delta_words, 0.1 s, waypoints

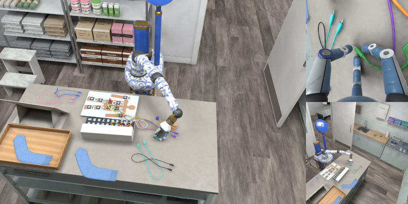R 54 1776 1156, -60 72 -35, 62 70 37, 23, tips 0 -20 146, 17 10 146, -17 10 146. Base. Camera 1796, 1 76 65, 100 -1 0

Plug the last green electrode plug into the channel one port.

R right 1 down 8 tipaway 0 close 1t500500500i500501500m500500500 B500500500
